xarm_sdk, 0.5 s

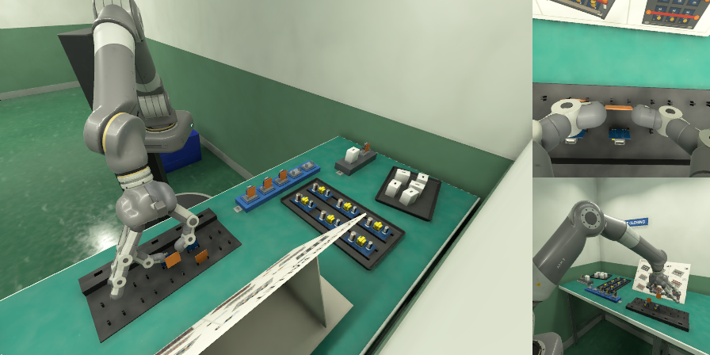R 312 -661 96, 23 -30 -92, -74 -67 3, 24, tips 0 -27 158, 30 114 165, 0 20 160, -30 112 167. Base. Camera 530 -987 564, 0 80 -61, 100 0 0
arm.set_servo_cartesian([312.1, -660.6, 96.0, 178.1, -22.5, -47.3])
arm.set_gripper_position(136)
arm.move_thumb(0.0, -27.2, 158.4)
arm.move_index(30.3, 114.1, 165.3)
arm.move_middle(0.0, 20.5, 160.3)
arm.move_ring(-30.3, 112.1, 167.5)
base.move(0.0, 0.0, 0.0)

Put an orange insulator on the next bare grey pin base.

arm.set_servo_cartesian([386.5, -569.4, 133.6, 177.0, -23.0, -47.5])
arm.set_gripper_position(54)
arm.move_thumb(0.0, -23.7, 156.6)
arm.move_index(30.3, 99.8, 173.4)
arm.move_middle(0.0, 15.4, 157.8)
arm.move_ring(-30.3, 106.5, 170.5)
